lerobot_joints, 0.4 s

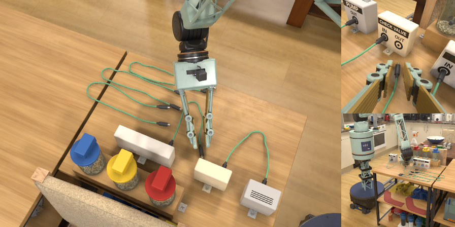R joints -5 72 86 31 71 14, 653 220 791, -66 42 -61, 53 85 1, 24. Torso joints 229. Base. Camera 381 519 1795, 36 -25 -90, -63 -78 -3
{"j1.pos": -5.2, "j2.pos": 71.9, "j3.pos": 85.8, "j4.pos": 30.8, "j5.pos": 70.6, "j6.pos": 13.8, "grip.pos": 14, "t1.pos": 229.2, "forward.pos": 0.0, "left.pos": 0.0, "turn_left.pos": 0.0}

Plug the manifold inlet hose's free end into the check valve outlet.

{"j1.pos": -5.6, "j2.pos": 72.4, "j3.pos": 86.7, "j4.pos": 31.4, "j5.pos": 69.0, "j6.pos": 13.2, "grip.pos": 14, "t1.pos": 229.3, "forward.pos": 0.0, "left.pos": 0.0, "turn_left.pos": 0.0}
